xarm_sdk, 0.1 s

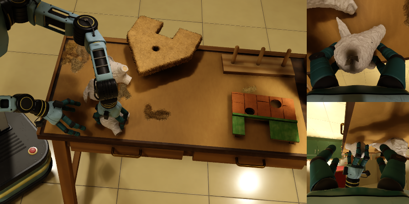R 514 175 81, 36 72 -60, -89 45 0, 99, tips 19 -58 131, 19 58 131, -19 58 131, -19 -58 131. L 572 289 39, -10 15 -98, 82 57 1, 80, tips 18 49 131, 19 -48 131, -19 -42 131, -19 46 132. Camera 1375 -338 1342, -45 47 -76, 67 74 7
right.set_servo_cartesian([513.6, 174.8, 80.8, 179.6, 53.1, -116.9])
right.set_gripper_position(755)
right.move_thumb(18.6, -57.7, 130.8)
right.move_index(18.6, 57.8, 131.4)
right.move_middle(-18.6, 57.8, 131.4)
right.move_ring(-18.6, -57.8, 131.4)
left.set_servo_cartesian([572.3, 288.8, 39.4, 179.6, -10.4, 125.1])
left.set_gripper_position(611)
left.move_thumb(18.4, 48.6, 131.0)
left.move_index(18.6, -47.9, 130.8)
left.move_middle(-18.6, -42.3, 131.4)
left.move_ring(-18.6, 46.1, 131.6)

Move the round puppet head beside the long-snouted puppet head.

right.set_servo_cartesian([514.1, 175.8, 79.4, 180.2, 53.8, -115.8])
right.set_gripper_position(758)
right.move_index(18.6, 57.8, 131.3)
right.move_middle(-18.6, 57.8, 131.3)
right.move_ring(-18.6, -57.8, 131.3)
left.set_servo_cartesian([569.8, 288.0, 32.1, 179.7, -10.3, 125.1])
left.set_gripper_position(497)
left.move_thumb(18.3, 33.4, 131.0)
left.move_index(18.6, -26.4, 130.9)
left.move_middle(-18.6, -24.0, 130.0)
left.move_ring(-18.6, 24.9, 130.4)
